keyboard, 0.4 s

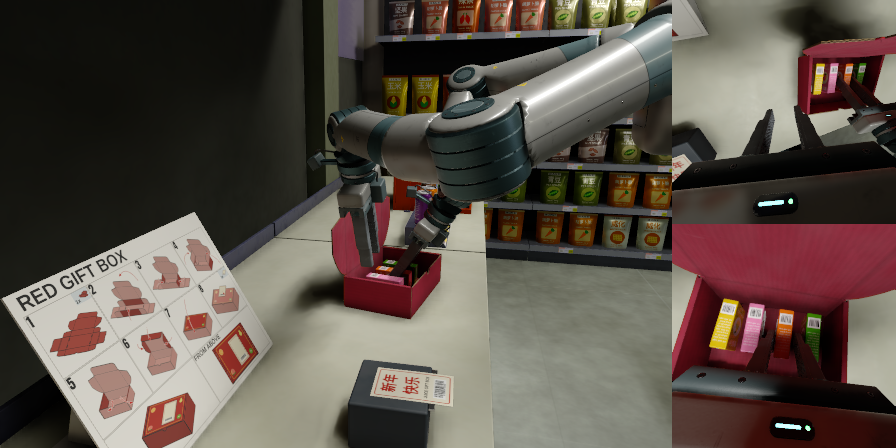R 150 452 1184, -47 85 23, 44 0 90, 36. L 64 323 948, 15 96 24, 32 -28 91, 38. Base. Camera 499, 0 27 96, 100 1 0

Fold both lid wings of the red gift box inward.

R> d41 r64 w5 k4 l3 x3 L> a25 r47 w44 i8 q20 l23 z7
